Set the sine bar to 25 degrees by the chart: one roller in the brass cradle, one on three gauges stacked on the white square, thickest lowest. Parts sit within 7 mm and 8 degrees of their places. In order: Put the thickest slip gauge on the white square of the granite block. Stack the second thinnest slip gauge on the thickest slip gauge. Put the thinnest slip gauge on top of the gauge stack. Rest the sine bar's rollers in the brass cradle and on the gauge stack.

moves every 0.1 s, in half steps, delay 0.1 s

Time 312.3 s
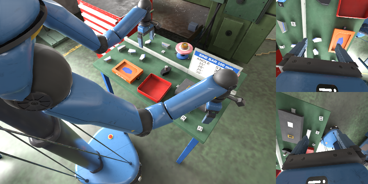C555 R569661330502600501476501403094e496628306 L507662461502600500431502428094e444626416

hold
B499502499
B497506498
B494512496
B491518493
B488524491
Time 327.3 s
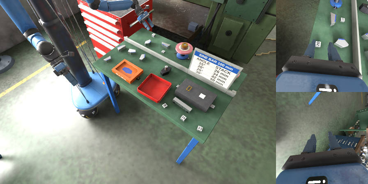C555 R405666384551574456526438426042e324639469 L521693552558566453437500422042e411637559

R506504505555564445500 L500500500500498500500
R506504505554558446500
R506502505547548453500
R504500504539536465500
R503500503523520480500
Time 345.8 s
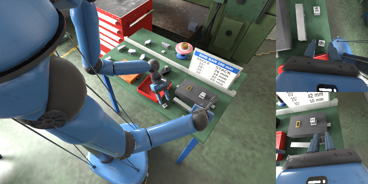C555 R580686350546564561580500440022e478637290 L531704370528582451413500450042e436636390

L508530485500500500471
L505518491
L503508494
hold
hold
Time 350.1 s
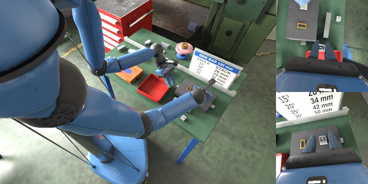C555 R589688378551565557575500434041e494631304 L544687390539582459427500431023e443638388

R501450421500496500500 L582486490500494500500
R507464405501494501500 L587484489500494500500
R514478400501494501500 L590484489501494499500
R517488400501494499500 L587486489501494499500
R516492404501492499500 L580486491499494499500
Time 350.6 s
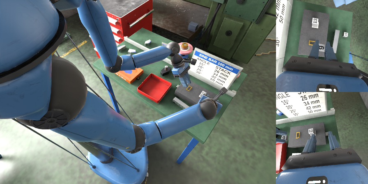C555 R591678354548564559577500437041e487635294 L567683387541582461431500428023e462639393

R513494420500494500500 L566488495
R511494440 L549490496500498500500
R505498467 L527494497
R502498491
R500498500
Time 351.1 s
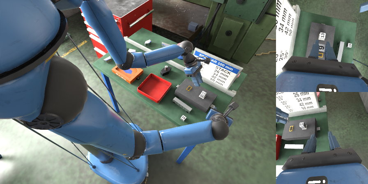C555 R594677338546564561580500439041e487635289 L580681385542582461433500426023e476637395

hold
R500500500500498500500
R500500500
R500500500500500500500 L507502493
L521506479
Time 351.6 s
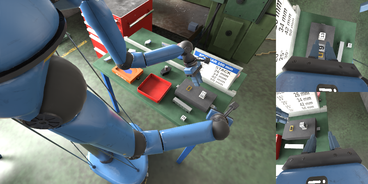C555 R594677338546564562580500440041e488635289 L580681385543582461433500426023e476637395

L532510470501498499500
L536516465
L534522468
L526528477
L513526488
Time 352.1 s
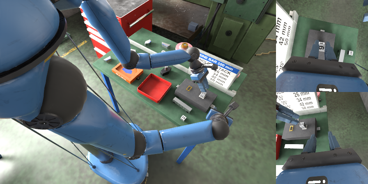C555 R594677338546564561580500440041e488635289 L589686377543582462434501425023e483635394

L505520494
L501514499
hold
L499502501500500500519
hold
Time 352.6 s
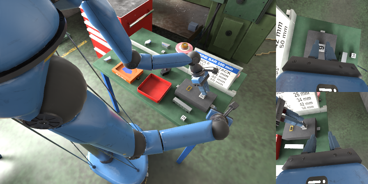C555 R594677338546564561580500440041e488635289 L590690376543582462434501425023e486634394

hold
hold
hold
hold
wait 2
L488476505
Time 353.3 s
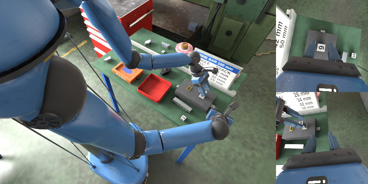C555 R594677338546564561580500440041e488635289 L590690376543582462434501425042e486634394

L471454512
L441460509499502499500
L415480502496504496500
L404500497493506493500
L402516490493506493500
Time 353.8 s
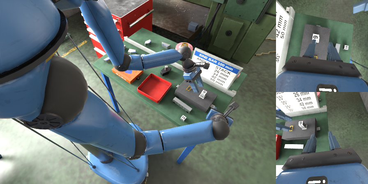C555 R594677338546564561580500440041e488635289 L576683378544580460432501426042e473637394

L404528487493506493500
L412530488493506493500
L427526488494504495500
L446520492496504499500
L470512497497502500500
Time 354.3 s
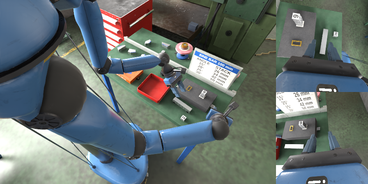C555 R594677338546564561580500440041e488635289 L552689375547575453429500430042e448638391

hold
hold
hold
L511520485
L521540473
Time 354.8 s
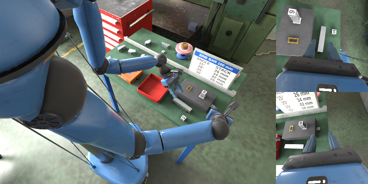C555 R594677338546564561580500440041e488635289 L551691374547574452429500430042e444638390

L528550469501500499500
L531552469
L525542475
L516528482500500500471
L508516491
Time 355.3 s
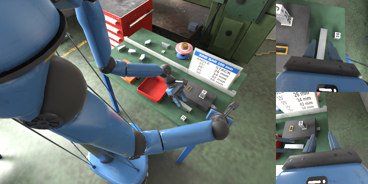C555 R594677338546564561580500440041e488635289 L558704366547575452428500430042e453639392

L503506497
L499502499
hold
L500500500
hold
hold
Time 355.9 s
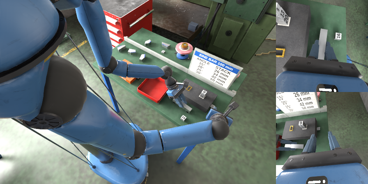C555 R594677338546564561580500440041e488635289 L559705365547574452428500430024e455639392

hold
L499472501
L499444504499500499500
L501424514491498489500
L496418529483496483500
L491426540477496477500
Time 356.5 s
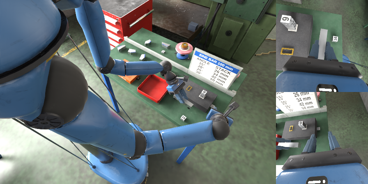C555 R594677338546564561580500440041e488635289 L558694368550570450429500429024e451639392

L491440549476494476500
L490456553476494476500
L489464554479496476500
L489472552483496480500
L491480543486496485500
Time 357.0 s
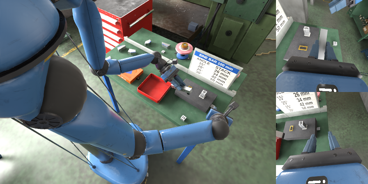C555 R594677338546564561580500440041e488635289 L555680383567544440433500426024e444638387

L494488524491498492500
hold
hold
hold
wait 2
L523500499
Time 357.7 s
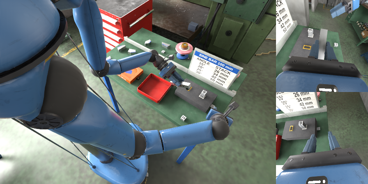C555 R594677338546564561580500440041e488635289 L554679386569539439433500425024e445638386

L548504497
L565504496
L569506498
L571510499
L568514499
